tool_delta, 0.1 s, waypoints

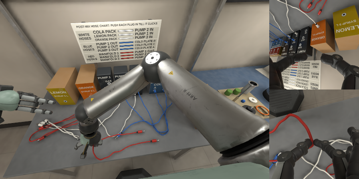R -227 644 175, -19 98 -7, -98 -19 2, 1, tips 0 -14 146, 23 77 145, 0 5 146, -23 83 144. L -439 407 306, 31 74 59, -89 0 47, 25, tips 0 22 129, 23 -101 130, 0 -21 130, -23 -101 131. Base. Camera 740, 0 74 67, 100 0 0

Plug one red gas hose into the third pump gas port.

R500512527496498493499t500522489i500500500m500475485r500505497 L500499500500500500501t500501500i500499499m500500500r500497497 B500500500
